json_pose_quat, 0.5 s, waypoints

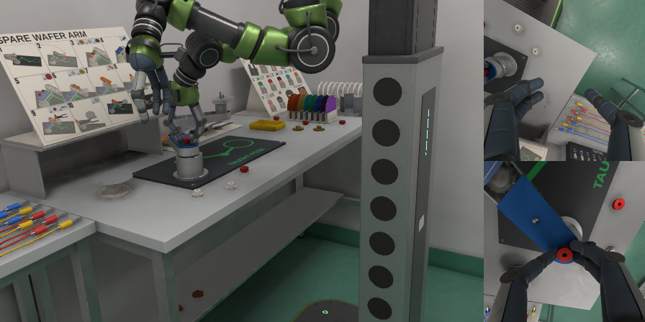R 370 248 112, -1 -2 -100, -94 -34 2, 21, tips 0 -19 144, 12 17 147, -12 20 148. L 263 459 230, 0 0 -100, -36 93 0, 62, tips 0 40 146, 12 -39 146, -12 -39 147. Base. Camera -429 1112 403, 56 -77 -30, -82 -57 -6
{"right": {"position": [0.370, 0.248, 0.112], "rotation": [0.010, 0.819, -0.573, 0.000], "gripper": 0.021, "thumb": [0.000, -0.019, 0.144], "index": [0.012, 0.017, 0.147], "middle": [-0.012, 0.020, 0.148]}, "left": {"position": [0.263, 0.459, 0.230], "rotation": [0.001, -0.183, 0.983, 0.001], "gripper": 0.062, "thumb": [0.000, 0.040, 0.146], "index": [0.012, -0.039, 0.146], "middle": [-0.012, -0.039, 0.147]}, "base": [0.000, 0.000, 0.000]}

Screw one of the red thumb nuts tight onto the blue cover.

{"right": {"position": [0.372, 0.249, 0.112], "rotation": [0.000, 0.938, -0.346, 0.003], "gripper": 0.018, "thumb": [0.000, -0.017, 0.144]}, "left": {"position": [0.263, 0.460, 0.230], "gripper": 0.063}}
